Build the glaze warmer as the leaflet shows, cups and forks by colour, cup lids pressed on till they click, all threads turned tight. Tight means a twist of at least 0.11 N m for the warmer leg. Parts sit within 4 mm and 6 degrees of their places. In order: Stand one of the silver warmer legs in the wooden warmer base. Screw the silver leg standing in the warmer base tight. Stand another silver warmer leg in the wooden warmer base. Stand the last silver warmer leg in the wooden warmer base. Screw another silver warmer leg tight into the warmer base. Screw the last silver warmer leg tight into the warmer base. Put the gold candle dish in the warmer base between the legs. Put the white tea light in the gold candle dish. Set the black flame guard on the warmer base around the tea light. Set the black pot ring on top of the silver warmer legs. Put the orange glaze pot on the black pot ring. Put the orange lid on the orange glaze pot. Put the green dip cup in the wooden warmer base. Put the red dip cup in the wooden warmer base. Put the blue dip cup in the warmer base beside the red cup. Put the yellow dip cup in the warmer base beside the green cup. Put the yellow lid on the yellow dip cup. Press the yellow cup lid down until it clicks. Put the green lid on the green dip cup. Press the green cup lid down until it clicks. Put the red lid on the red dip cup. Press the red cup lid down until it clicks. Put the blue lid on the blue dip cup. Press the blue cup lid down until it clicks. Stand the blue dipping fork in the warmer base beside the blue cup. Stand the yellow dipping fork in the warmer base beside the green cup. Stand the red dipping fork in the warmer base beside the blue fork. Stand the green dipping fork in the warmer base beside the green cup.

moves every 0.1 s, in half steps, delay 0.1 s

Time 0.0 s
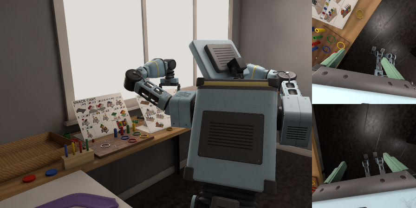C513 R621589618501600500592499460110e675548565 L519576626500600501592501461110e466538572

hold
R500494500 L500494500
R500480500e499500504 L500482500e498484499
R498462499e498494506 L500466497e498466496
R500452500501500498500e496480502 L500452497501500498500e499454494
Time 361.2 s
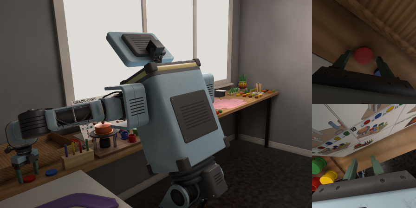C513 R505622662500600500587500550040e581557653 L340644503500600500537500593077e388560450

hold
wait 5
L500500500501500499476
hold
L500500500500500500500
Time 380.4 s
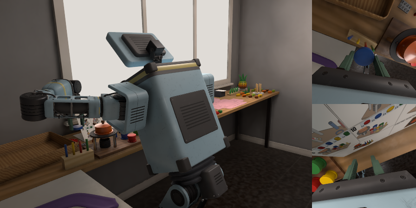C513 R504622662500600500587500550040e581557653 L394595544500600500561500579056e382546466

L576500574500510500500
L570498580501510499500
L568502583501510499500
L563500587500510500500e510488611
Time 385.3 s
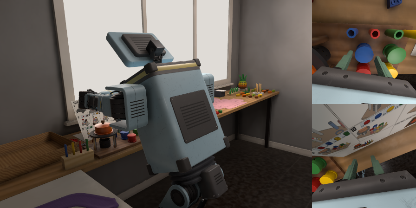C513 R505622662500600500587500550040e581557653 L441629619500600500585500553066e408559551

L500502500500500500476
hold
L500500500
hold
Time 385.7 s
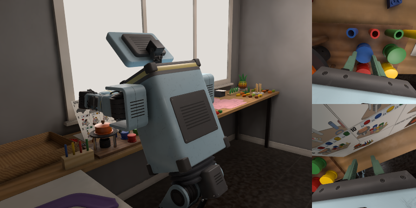C513 R505622662500600500587500550040e581557653 L441629619500600500585500553042e408559551

L500500500500500500480
hold
hold
hold
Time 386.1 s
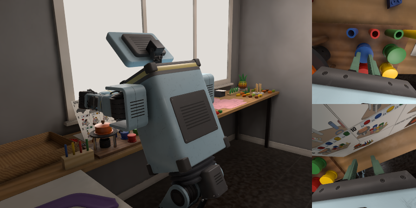C513 R505622662500600500587500550040e581557653 L441629619500600500585500553022e408559551

hold
L500508500
L500516500
L500520500
L500524500
L500530500
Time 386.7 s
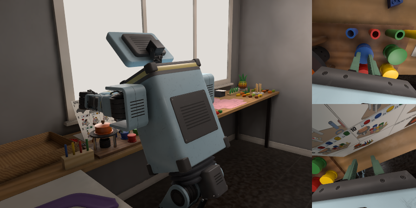C513 R505622662500600500587500550040e581557653 L441630619500600500585500553022e408560551

L500536500
hold
L500534500499500499505
L500524500
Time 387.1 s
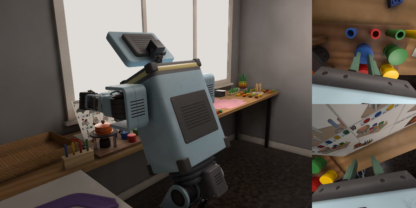C513 R505622662500600500587500550040e581557653 L441630619499600501585500553022e408561551

L499512499499500499513e499498499
L499494499
L497476497500500500507
L499466499
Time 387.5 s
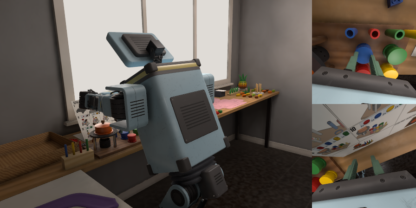C513 R505623663500600500587500550040e581557653 L441630619500600500585500553035e408560551

L500470500
L500484500
hold
hold
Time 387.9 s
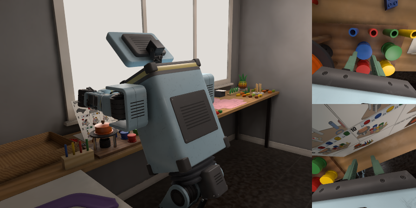C513 R505622662500600500587500550040e581557653 L441624619500600500585500553040e407557551

hold
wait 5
L501502501
hold
hold
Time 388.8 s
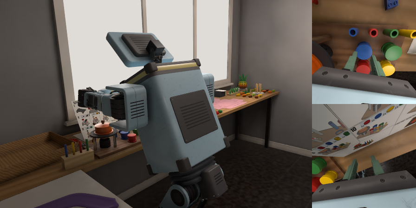C513 R505622662500600500587500550040e581557653 L441624619500600500585500553040e407557551

hold
L500480500500496500500
L499458499500492500500
L494434495500486500500
L486418489500480500497e487448485
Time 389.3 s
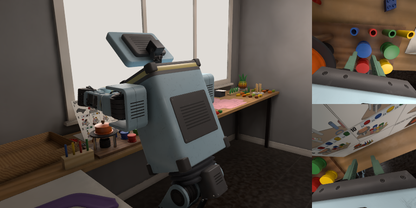C513 R505622663500600500587500550040e581557653 L441620619500600500583500555040e407555550

L474414478500476500500
L459418467499472501500
L444436455497472500500
L431452448500472500500
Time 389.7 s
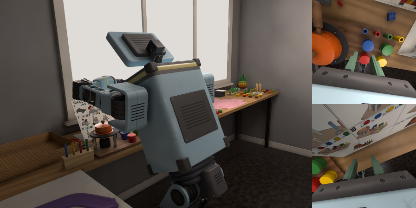C513 R505622662500600500587500550040e581556653 L435602614500600500572500570037e402544545

L423472441500474500500e450482428
L422486437499478499497e453488425
L422496434499478499500
L423502433499478501496
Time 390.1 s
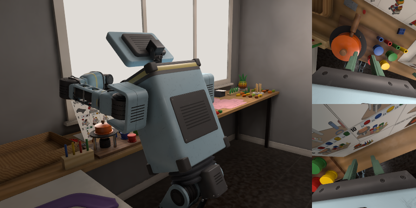C513 R505622662500600500587500550040e581557653 L419594602500600501557499582037e391540530

L426504430499478501500
L430508426500478500500e469504416
L434508421500478500500e475500413
L440508418500480500500
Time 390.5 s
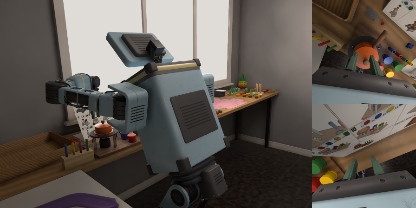C513 R505622662500600500587500550040e581557653 L403595586500600500542500591033e383541511

L447514414500478500500
L451514412500478500497
L455514411497480500500
L459516406497480500497
